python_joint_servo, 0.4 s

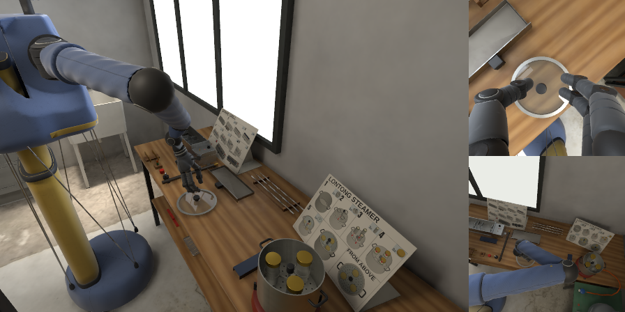R joints 94 77 -136 129 -56 -45 -85, 458 -533 131, 22 -26 -94, -77 -64 -1, 49, tips 0 -37 176, 15 35 178, -15 35 178. Torso joints 900. Base. Camera -15 -1479 916, 51 69 -51, 80 -60 -1
arm.servo_j([1.638, 1.340, -2.371, 2.257, -0.984, -0.778, -1.476])
arm.gripper.move(0.049)
arm.move_thumb(0.000, -0.037, 0.176)
arm.move_index(0.015, 0.035, 0.178)
arm.move_middle(-0.015, 0.035, 0.178)
torso.move(0.900)
base.move(0.000, 0.000, 0.000)

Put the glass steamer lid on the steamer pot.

arm.servo_j([1.475, 1.238, -2.317, 2.214, -0.919, -0.850, -1.427])
arm.gripper.move(0.050)
arm.move_thumb(0.000, -0.037, 0.177)
base.move(0.000, 0.000, -0.001)
